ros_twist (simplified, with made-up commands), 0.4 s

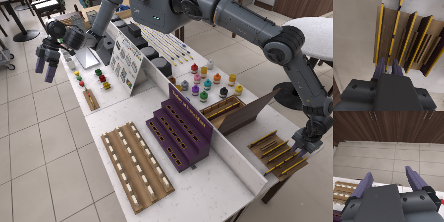R 571 -180 406, 65 0 -76, 0 -100 0, 94. L -48 790 70, 0 -1 -100, -31 -95 1, 24. Base. Camera 690 740 922, -45 -51 -73, -69 72 -6

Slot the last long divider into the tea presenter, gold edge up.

right_twist: {linear: {x: 0.000, y: 0.000, z: 0.000}, angular: {x: 0.00, y: 0.00, z: 0.00}}
right_gripper: {position: 0.094}
left_twist: {linear: {x: -0.029, y: 0.008, z: -0.037}, angular: {x: 0.00, y: 0.00, z: -0.02}}
left_gripper: {position: 0.024}
cmd_vel: {linear: {x: 0.000, y: 0.000}, angular: {z: 0.000}}
